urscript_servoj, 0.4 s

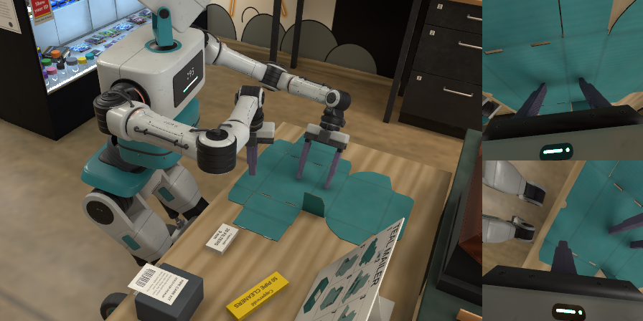R joints 92 18 -94 115 -93 84 -5, 348 -6 61, 5 5 -100, 97 22 6, 0. L joints 59 26 -54 75 85 -86 -61, 527 71 19, -9 -50 -86, 99 -17 0, 84. Torso joints 234. Base. Camera 647 -1099 939, -24 77 -60, 95 32 4
servoj([1.6120, 0.3112, -1.6452, 2.0025, -1.6185, 1.4579, -0.0957]) # right
rq_move(255) # right
servoj([1.0359, 0.4572, -0.9422, 1.3003, 1.4814, -1.5092, -1.0734]) # left
rq_move(88) # left
set_torso([0.234])
set_base([0.000, 0.000, 0.0000])

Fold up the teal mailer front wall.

servoj([1.5524, 0.0333, -1.6748, 1.8807, -1.6227, 1.4789, 0.4867]) # right
servoj([1.0199, 0.4539, -0.9540, 1.2921, 1.4626, -1.4905, -1.0790]) # left
set_torso([0.233])
set_base([0.000, 0.000, 0.0001])
